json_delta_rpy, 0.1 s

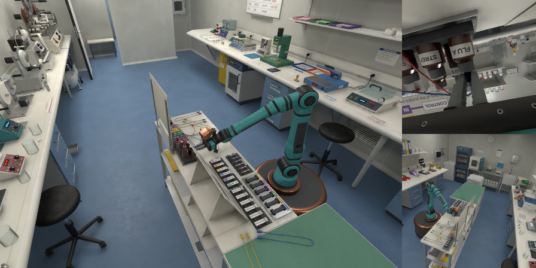R 776 -131 90, 98 7 -18, -7 100 0, 10. Camera 1104 882 981, -28 -76 -59, -94 35 -1

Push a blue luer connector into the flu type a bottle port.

{"arm": {"grip": 0.00}}
